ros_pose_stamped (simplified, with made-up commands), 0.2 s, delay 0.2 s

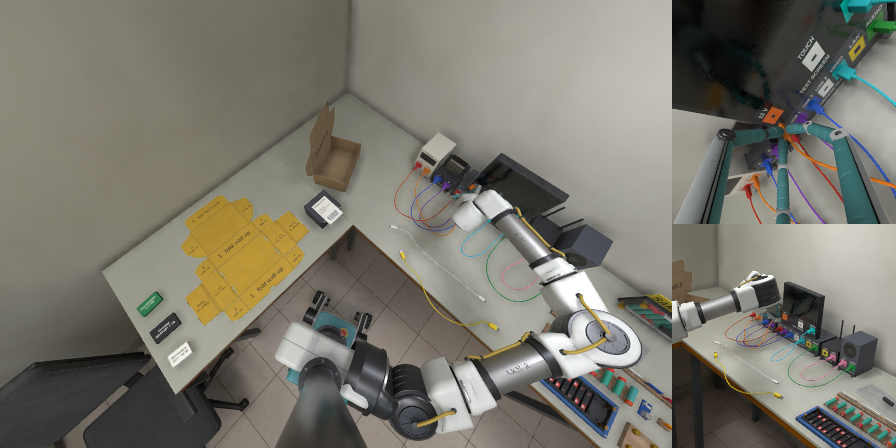R 796 -284 122, 75 -18 -63, -61 15 -77, 6, tips 0 -6 197, 10 4 198, -10 4 198. Base. Camera 163 16 931, 34 16 -93, 42 -91 -1
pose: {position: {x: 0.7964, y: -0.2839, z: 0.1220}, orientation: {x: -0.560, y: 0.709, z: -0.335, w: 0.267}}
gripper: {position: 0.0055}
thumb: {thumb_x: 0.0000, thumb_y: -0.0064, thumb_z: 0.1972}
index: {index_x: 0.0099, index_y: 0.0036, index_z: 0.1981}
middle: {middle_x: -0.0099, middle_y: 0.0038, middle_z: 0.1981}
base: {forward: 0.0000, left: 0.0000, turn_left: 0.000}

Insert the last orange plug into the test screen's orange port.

pose: {position: {x: 0.8089, y: -0.2889, z: 0.1248}, orientation: {x: -0.559, y: 0.709, z: -0.336, w: 0.267}}
gripper: {position: 0.0001}
thumb: {thumb_x: 0.0000, thumb_y: -0.0042, thumb_z: 0.1957}
index: {index_x: -0.0038, index_y: 0.0011, index_z: 0.1931}
middle: {middle_x: 0.0022, middle_y: 0.0002, middle_z: 0.1939}
